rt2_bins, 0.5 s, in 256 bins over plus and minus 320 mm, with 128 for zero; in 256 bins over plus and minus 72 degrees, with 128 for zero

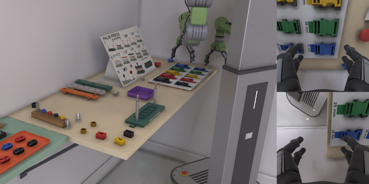R 320 -188 66, 3 -4 -100, 83 55 0, 106, tips 18 -61 147, 18 61 147, -18 61 147, -18 -61 147. L 489 -46 76, 1 0 -100, 83 55 1, 115, tips 19 65 147, 18 -66 147, -18 -66 147, -18 66 146. Base. Camera -1186 1241 657, 80 -46 -37, -49 -87 4

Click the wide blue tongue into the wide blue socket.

0 128 128 128 128 128 128 41 128 128 128 128 128 128 128 128 128 128 128 128 119 133 137 128 128 128 18 128 128 128 128 128 128 128 128 128 128 128 128 128 128 128
